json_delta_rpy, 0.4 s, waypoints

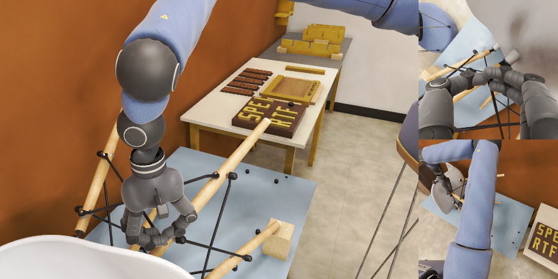R 754 56 374, -5 -1 -100, 97 25 -5, 0, tips 0 -12 159, 15 1 156, -15 13 161. Base. Camera 686 528 889, -5 -86 -51, -100 6 0

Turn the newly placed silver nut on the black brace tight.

{"arm": {"position": {"x": 0.2, "y": 0.1, "z": -1.2}, "rotation": {"roll": 0.1, "pitch": 0.1, "yaw": -2.5}, "thumb": {"thumb_x": 0.0, "thumb_y": -1.0, "thumb_z": 0.0}, "index": {"index_x": 0.0, "index_y": -1.0, "index_z": 0.0}, "middle": {"middle_x": 0.0, "middle_y": -1.0, "middle_z": 0.0}}}
